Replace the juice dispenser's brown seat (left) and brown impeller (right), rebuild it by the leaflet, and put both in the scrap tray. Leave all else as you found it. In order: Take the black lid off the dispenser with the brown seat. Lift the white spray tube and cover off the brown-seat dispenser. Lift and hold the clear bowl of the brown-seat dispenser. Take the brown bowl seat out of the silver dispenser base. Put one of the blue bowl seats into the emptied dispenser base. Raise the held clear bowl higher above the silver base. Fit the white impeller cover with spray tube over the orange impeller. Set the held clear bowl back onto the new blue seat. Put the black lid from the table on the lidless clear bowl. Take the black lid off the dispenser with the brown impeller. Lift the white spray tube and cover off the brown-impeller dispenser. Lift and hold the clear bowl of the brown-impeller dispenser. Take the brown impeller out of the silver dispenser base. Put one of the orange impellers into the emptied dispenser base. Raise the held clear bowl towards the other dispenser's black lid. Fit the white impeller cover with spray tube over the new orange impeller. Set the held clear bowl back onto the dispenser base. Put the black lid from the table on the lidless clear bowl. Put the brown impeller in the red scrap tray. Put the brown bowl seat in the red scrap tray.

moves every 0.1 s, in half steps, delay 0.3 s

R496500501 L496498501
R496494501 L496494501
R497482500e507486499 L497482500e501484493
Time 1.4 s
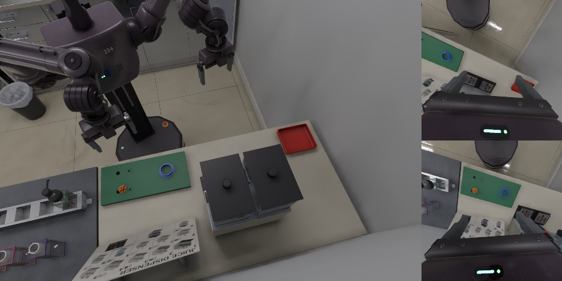C563 R420665336500600500583500555110e350597370 L500666405500600500583500555110e472599475

R497466500e506468497 L497466500e501466493
R496454501e506458500 L496452501e499456493
R496448501e509458506 L496444501e496454490
R496450501e510460504 L496448501e496456490
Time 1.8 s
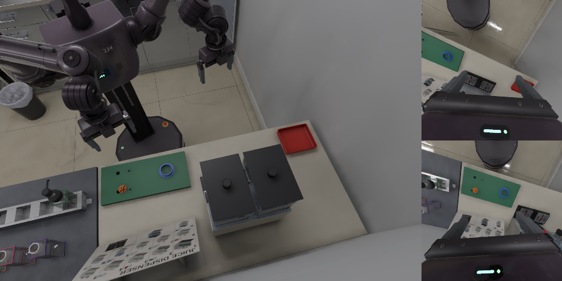C563 R420660336500600500583500555110e350593371 L501662404500600500583500555110e471595475

R496460501e507462499 L496460501e501460493
R496462501e506462497 L497462500e501460493
R497458500e506462500 L497458500e501460493
R497460500e506462497 L496460501e503462494
